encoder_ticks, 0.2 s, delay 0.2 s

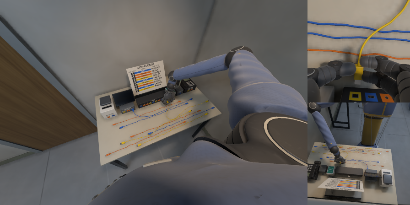R joints 79 52 -117 90 -54 -6 35, 706 -444 30, -1 2 -100, -4 100 2, 7, tips 0 -16 158, 15 11 158, -15 16 159. Torso joints 930. Base. Camera 127 -38 938, 56 -23 -79, -38 -92 0
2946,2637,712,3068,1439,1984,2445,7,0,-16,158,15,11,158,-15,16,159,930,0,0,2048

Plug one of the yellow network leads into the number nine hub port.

2937,2621,719,3033,1444,1995,2439,0,0,-1,148,15,-1,152,-15,2,153,930,0,0,2048
